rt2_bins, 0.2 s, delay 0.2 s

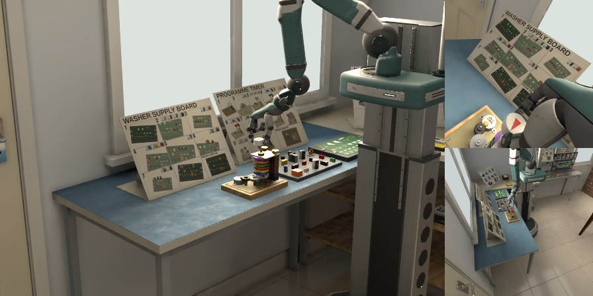R 293 -312 959, 23 6 -97, 26 -97 0, 18, tips 15 24 124, 15 70 125, 6 45 63. Base. Camera 1890 1159 1625, -66 -68 -31, -72 70 -1

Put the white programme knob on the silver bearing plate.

0 128 128 128 128 128 128 248 128 128 128 128 128 128 128 128 128 128 128 128
